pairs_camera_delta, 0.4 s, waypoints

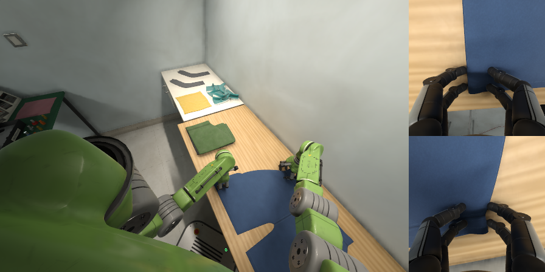R 495 224 828, 0 62 78, -14 -77 62, 38, tips 18 -27 146, 18 27 147, -18 27 147, -18 -27 146. L 89 265 796, 0 63 78, 28 75 -60, 37, tips 18 27 147, 18 -27 147, -18 -26 147, -18 27 147. Base. Camera 1604, 0 -62 -78

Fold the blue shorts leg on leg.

R: position x=+1 y=+3 z=+0 rotation rx=+0.3 ry=-0.2 rz=-0.1 grip=-38 thumb thumb_x=+0 thumb_y=+23 thumb_z=-8 index index_x=+0 index_y=-32 index_z=-13 middle middle_x=+0 middle_y=-32 middle_z=-13 ring ring_x=+0 ring_y=+31 ring_z=-12 | L: position x=+1 y=+5 z=+0 rotation rx=+0.2 ry=-0.2 rz=+0.0 grip=-37 thumb thumb_x=+0 thumb_y=-21 thumb_z=-8 index index_x=+0 index_y=+29 index_z=-11 middle middle_x=+0 middle_y=+29 middle_z=-11 ring ring_x=+0 ring_y=-29 ring_z=-11 | base forward=+0 left=+0 turn_left=+0.0
